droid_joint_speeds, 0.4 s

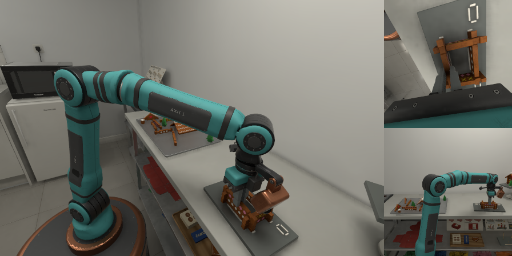R joints 72 7 93 0 80 43, 265 -634 66, 0 0 -100, 91 -42 0, 11. Camera -132 -738 473, 73 54 -42, 62 -79 5

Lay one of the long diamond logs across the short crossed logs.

[0.00, 0.00, 0.00, -0.01, -0.01, 0.01, 0.78]
